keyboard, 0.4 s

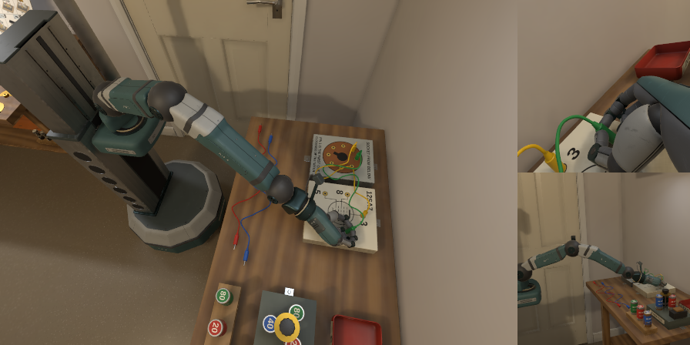R 223 701 233, 86 50 14, 14 2 -99, 0, tips 17 35 105, 19 55 108, 7 44 63. Base. Camera 1556, -5 85 52, 100 5 0

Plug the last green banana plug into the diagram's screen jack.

> a9 f2 j2
